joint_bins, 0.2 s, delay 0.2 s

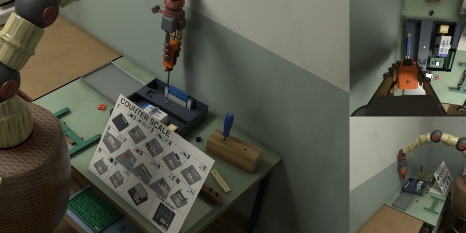R joints 20 44 22 58 -1 56 81, 734 -253 227, 0 -1 -100, -98 17 0, 41. Torso joints 409. Base. Camera -845 -790 1367, 72 22 -66, 36 -93 8

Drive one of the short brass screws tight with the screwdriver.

128 128 128 128 128 128 128 58 128 128 128 128
